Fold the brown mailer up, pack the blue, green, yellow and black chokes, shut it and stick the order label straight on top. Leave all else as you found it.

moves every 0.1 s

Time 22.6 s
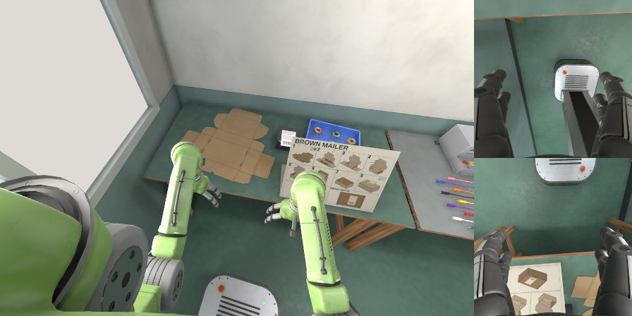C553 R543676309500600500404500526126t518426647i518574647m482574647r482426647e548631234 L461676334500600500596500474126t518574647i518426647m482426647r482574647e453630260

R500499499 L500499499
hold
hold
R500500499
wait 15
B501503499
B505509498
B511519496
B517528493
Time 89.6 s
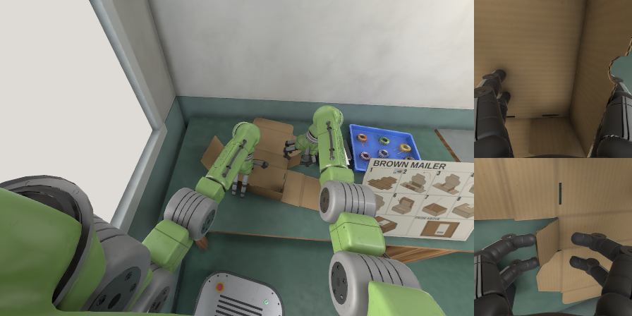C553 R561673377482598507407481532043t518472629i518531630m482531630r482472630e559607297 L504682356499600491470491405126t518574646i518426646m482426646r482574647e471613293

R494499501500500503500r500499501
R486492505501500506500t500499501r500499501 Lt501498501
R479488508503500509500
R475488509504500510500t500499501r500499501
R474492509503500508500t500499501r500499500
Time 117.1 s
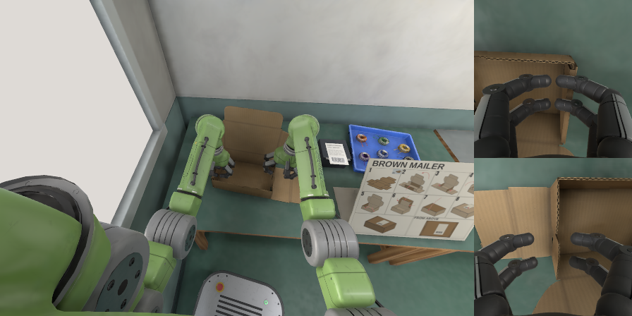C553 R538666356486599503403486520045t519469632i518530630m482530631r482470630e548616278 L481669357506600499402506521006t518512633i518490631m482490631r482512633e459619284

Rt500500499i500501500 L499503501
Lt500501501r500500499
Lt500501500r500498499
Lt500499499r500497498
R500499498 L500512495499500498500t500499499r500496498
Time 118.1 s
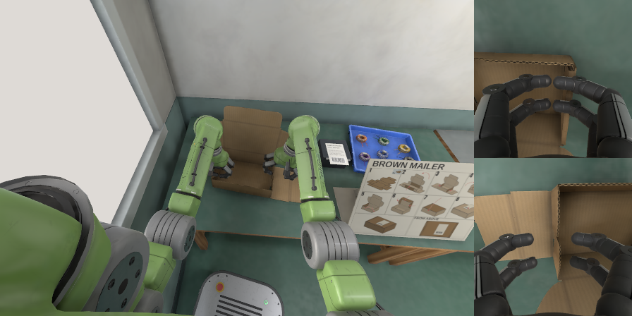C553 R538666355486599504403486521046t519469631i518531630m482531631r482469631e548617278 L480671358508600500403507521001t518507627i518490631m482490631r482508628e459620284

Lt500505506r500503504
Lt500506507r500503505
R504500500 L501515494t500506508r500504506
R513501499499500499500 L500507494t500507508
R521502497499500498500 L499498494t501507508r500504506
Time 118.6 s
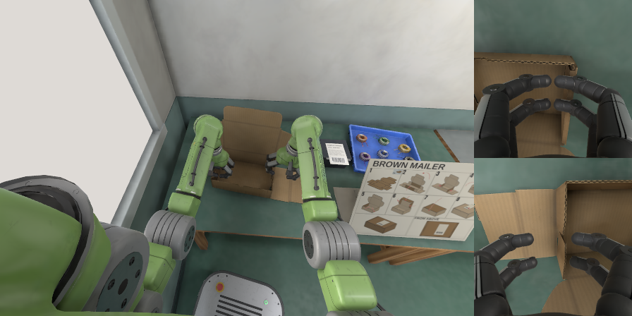C553 R541666355487599503403487521046t519469631i518531630m482531631r482469631e548616277 L480670356508600499403508521004t518510631i518490631m482490631r482510631e459620283

R524501496499500498500 L498490495
R524501494500500498500 L498486497t500509503i500496500m500496500r500507502
R523503494500500498500 L499489498t500509498i500491500m500491500r500509498
R522506494500500498500 L499495498t499510496i500486500m500486500r500513497
R521508496500500498500 Lt500510496i500486500m500486500r500512497
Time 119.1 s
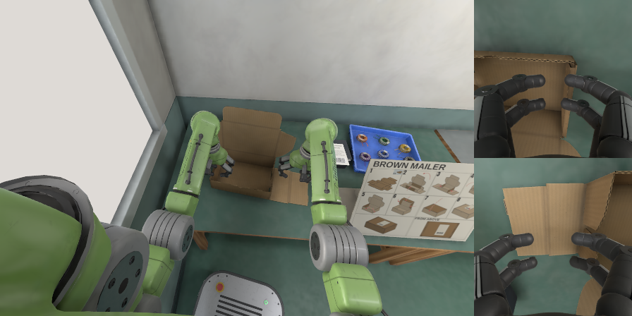C553 R554668352490599502403490521046t519469631i518531630m482531631r482469631e552618275 L480665355509600498403510521027t518523633i518480631m482480631r482522632e458617282

R519511496 L506499502500500501500t500496497i500499500m500499500r500499498
R517512496 L521499507500500503500t500499498i500499500m500499500r500500499
R515514496 L532501510501500505500t500504500i500495500m500495500r500504500
R515515496 L535506510502500505500t500512502i500487503m500487503r500512503
R514515496500500499500 L529514508502500504500t500513508i500483511m500483511r500517511
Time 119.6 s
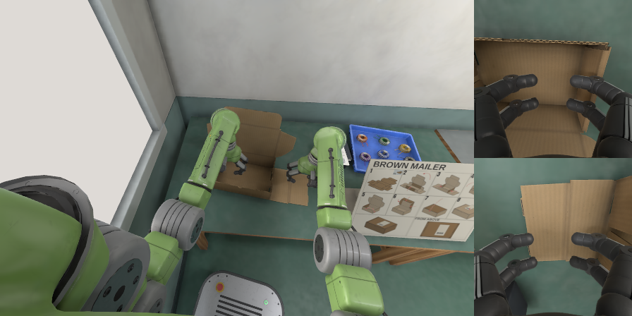C553 R562675350491600502403491521046t519469631i518531630m482531631r482469631e555621273 L492667359503600499402503521045t519531632i518470633m482470633r482530633e464616287

R513515496 L517524504501500502500t500514515i500484515m500484515r500516515
R512514496 L505532501i500489512m500489512r500511512
R512514496 L500536499r500505506
R510512497 L499532499501500500500
R506507498 L499523498
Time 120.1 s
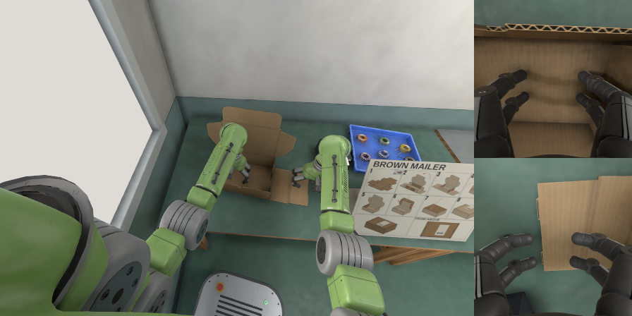C553 R568682349492600502403491521046t519469631i518531630m482531631r482469631e557624272 L495682360501600499402501521071t519542647i518455647m482455647r482544647e466622289

L500514499t500502500
L499516498t500500499i500513499m500514499r500486499
L499519498t500484497i500530494m500531494r500468494
Lt500481497i500532494m500532493r500465494
Lt500488499i500520498m500514498r500482498
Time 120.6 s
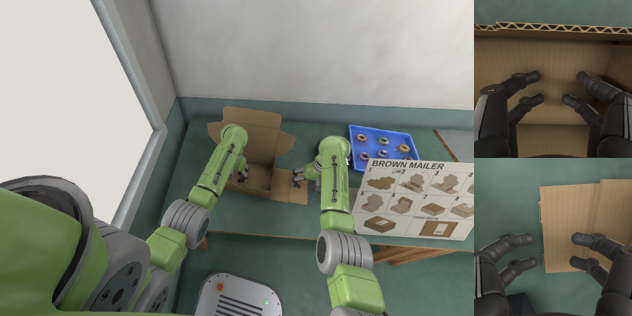C553 R569683350492600502403491521046t519469631i518531630m482531631r482469631e558624274 L495684363499600501402499521041t519538644i518480642m482483642r482518642e466623291

Lt500495501i500497502m500492503r500506503
Lt499509503i500473505m500472505r500528505
R500502500 Lt499511503i500469504m500469504r500527503
R499509499 Lt499511503i500467503m500468503r500528503
R498516499499501500500 Lt499509502i500469502m500471502r500524501
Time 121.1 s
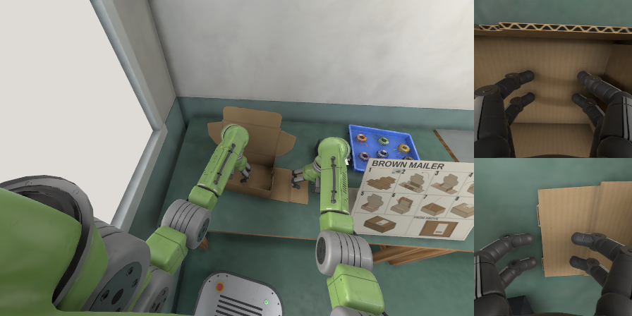C553 R569684350492600502403491521046t519469631i518531630m482531631r482469631e557625274 L495684363500600501402499521059t519541646i518466645m482465645r482537646e466623292

R498515500 Lt499509502i500473501m500476501r500519501
R498509502 Lt499509501i500478500m500482500r500515500
R496505503
R493503503 Li500489500m500497500r500504500
R490502503 Lt499510500i500491500m500508500r500496500
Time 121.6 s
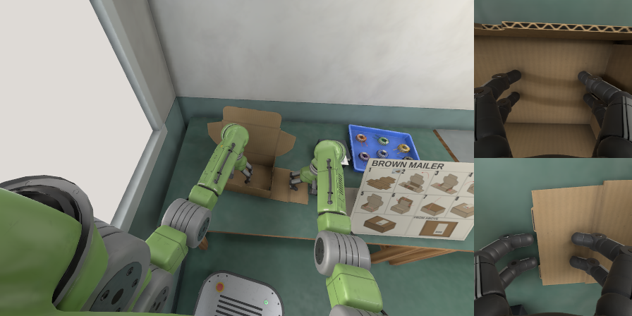C553 R567688350492600502403492522046t519468631i518531630m482531631r482469630e557626274 L495684363500600500402500520079t519542647i518447646m482441646r482556646e466622292

R490502503r500499500 Li500494501m500513501r500490501
R494501503500500501500t500501500 Li500496501m500515501r500488501
R496500502 Lt499511501i500497501m500514500r500486500
R497496502 Li500499501m500514500r500484500
R497492502r500502500 Li500500501m500512500r500485500
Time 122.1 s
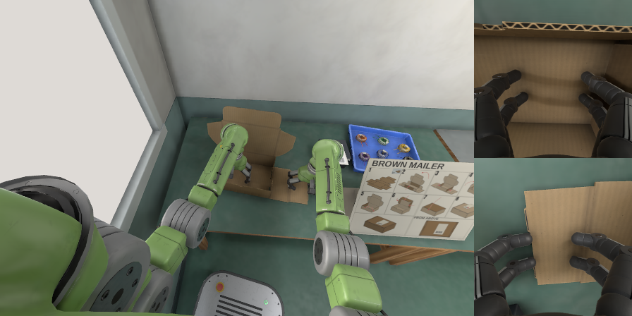C553 R565687350492600502403491522048t519467631i518531630m482531631r482468630e556625274 L495684363501600501402500521083t518547646i518448646m482454646r482549646e466622292

R496487502t499504499 Lt499506501i500502501r500487500
R495483503500500502500 Lt499505501i500503502
R492480503501500505500 Li500504502
R489478504501500507500t500505498 Lt499502501i500504502r500495501
R486478504501500508500t501502499 Lt500499500i500505501r500499501
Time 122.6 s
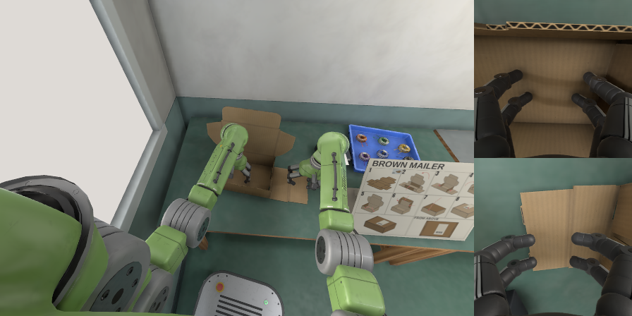C553 R562677351484599504404484521044t518471630i518531630m482531631r482469631e556622274 L496684363501600500402501521084t518550647i518449647m482461646r482537646e466622292

R489481504502500508500t501499500 Lt500498500i500507501m500500501r500501501
R506493500501500506500 Lt500497500i500508501m500499501r500503502
R521506496t500498501 Lt501496500i500509501m500498501r500504502
R523519496 Lt501495500i500511501m500497501r500506502
R515527498 Lt501494501i500512501m500496501r500507502
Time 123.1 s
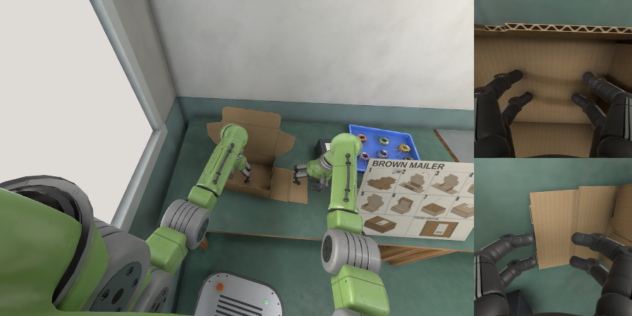C553 R567678350477597505405477521046t518469631i518531630m482531631r482469631e560622273 L496684363501600501402501521084t518549646i518450646m482461646r482537646e466623291

R505528500 Lt501493501i500513501m500494501r500508502
R497523502 Li500514501m500493501r500510502
R486513504500500501500 Lt500492500i500515501m500492500r500511502
R480501505501500503500 Lt500491500i500516501m500491501r500513502
R482488505502500505500 Lt500490500i500517501m500491501r500514502
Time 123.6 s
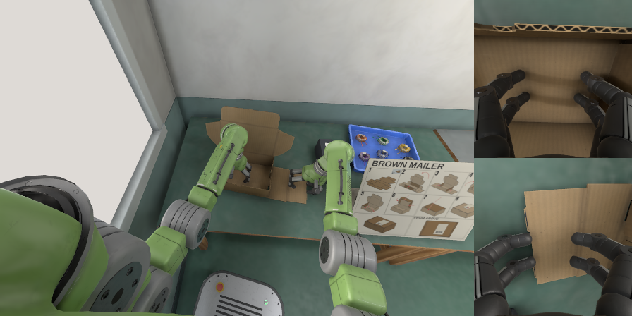C553 R563685351475597505406474521049t518466631i518531630m482531631r482467631e559624273 L496683363501600502402501521073t518544647i518456646m482456647r482543646e466623291

R485479504502500506500t500503499e499497499 Li500515500m500494500r500511501
R487474504501500506500e500496501 Lt500495500r500507501
R485473504501500505500t500505499r500504499 Li500507501
R480473506500500504500t500506499r500504499 Lt500496500r500503501
R476474506t500506499r500505499 Lt500497500i500504501m500497500r500501501
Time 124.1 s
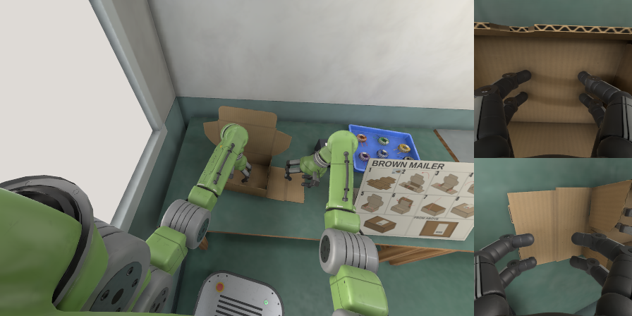C553 R555671352467594507408466520045t518470630i518531630m482531631r482469630e558621274 L496683363501600502402501521065t518542647i518461646m482453647r482549647e466622291

R475474506t500501500r500501500 Li500503501r500500501
R472476507t500498500r500499500 Lt500498500i500502501r500499501
R467480508 Lt500499500i500501502m500501500
R462485509 Li500500502r500498501
R461492510 Lt501500500i500499502m500502500r500497501
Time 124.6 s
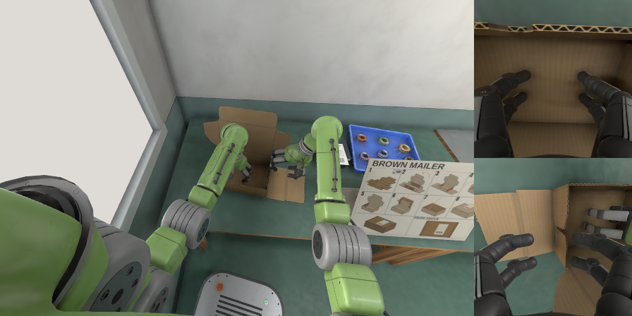C553 R539660356467594507408466520046t518469630i518531630m482531631r482469630e553616276 L496683363501600502402501521065t518542646i518461646m482452647r482549646e466622291

R463497510 Lt500501500i500498502m500503500r500496501
R467502508 L496519494i500497502m500503500r500495502
R471507507 Lt500502500i500496502m500503500
R477510506 Lt500503500i500495502m500503500r500494502
R485509504 Li500495502
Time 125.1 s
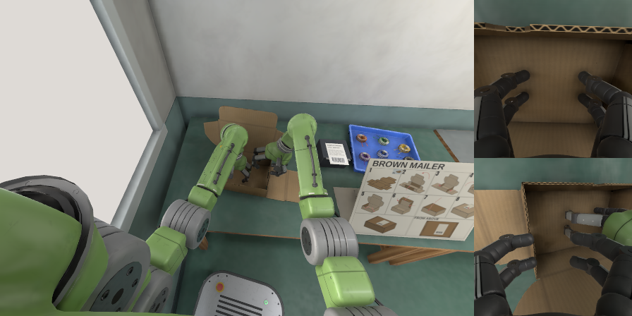C553 R524663359467594507408466520046t518469630i518531630m482531631r482469630e547616279 L496683363501600502402501521068t519543646i518459646m482455647r482547646e466623291

R505498500 Li500494502m500502500r500493501
R525486496t500498502i500503503m500503503r500497503 Li500494502
R537481493t500494507i500507509m500508509r500493509 Li500493502
R540482492500500500500t500493508i500507508m500507508 Lr500493502
R540483492t500495506 Li500493503
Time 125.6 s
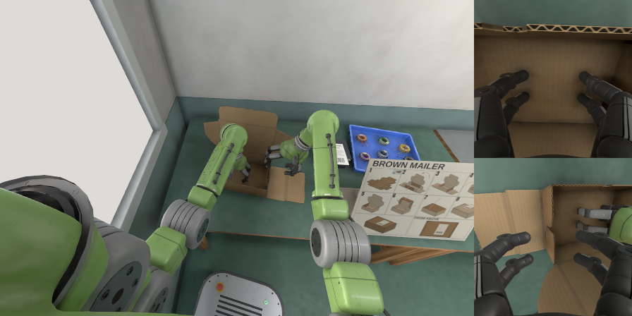C553 R538655356466594508408466520059t518463638i518538638m482538639r482462638e552614277 L495683363501600502402501521069t519544646i518458646m482456647r482546646e466623291

R540484492 Li500492503r500492502
R542485492
R540486493 Li500491502m500499500
R525492496 Lr500492501
Li500490501
